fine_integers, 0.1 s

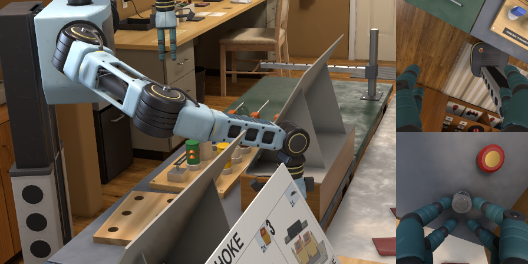R 550 -363 16, 0 0 -100, -1 100 0, 26, tips 18 -21 132, 19 21 131, -19 14 131, -19 -16 131. L 272 333 285, 0 0 -100, 0 -100 0, 112, tips 19 66 131, 19 -66 131, -19 -66 131, -19 66 131. Base. Camera 343 -1697 754, 0 94 -34, 100 -2 -5
55003,-36315,1603,159,-31373,23,2551,1849,-2104,13156,1857,2067,13081,-1857,1434,13113,-1857,-1613,13117,27178,33345,28491,-31398,0,26,11170,1858,6610,13104,1857,-6613,13101,-1857,-6613,13102,-1857,6614,13101,0,0,0

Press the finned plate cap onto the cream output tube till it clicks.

54992,-36312,1605,159,-31373,33,665,1849,-1504,13056,1857,1667,13081,-1857,1334,13113,-1857,-1313,13117,27159,33335,28495,-31407,-3,32,11170,1858,6612,13103,1857,-6613,13102,-1857,-6613,13102,-1857,6616,13100,5,3,-2
